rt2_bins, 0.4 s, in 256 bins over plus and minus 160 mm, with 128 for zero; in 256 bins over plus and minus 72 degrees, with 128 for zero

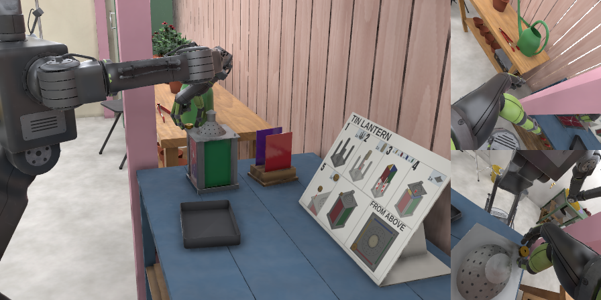R 487 -94 987, 1 0 -100, -88 47 -1, 31, tips 15 23 124, 24 69 125, 6 69 125, -10 41 59, -21 40 54. L 328 324 1131, 31 -83 -46, -79 -49 37, 96, tips 15 12 123, 21 -106 124, 4 -106 125, -13 -107 122, -28 -104 102. Base. Camera -404 -1237 1427, 63 69 -34, 74 -67 0

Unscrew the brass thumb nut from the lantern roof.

0 127 128 129 128 128 51 170 128 128 128 128 129 128 129 129 129 128 127 132 128 128 129 128 128 128 128 128 128 0 128 128 128 128 128 128 128 128 128 128 128 128 128 128 128 128 128 128
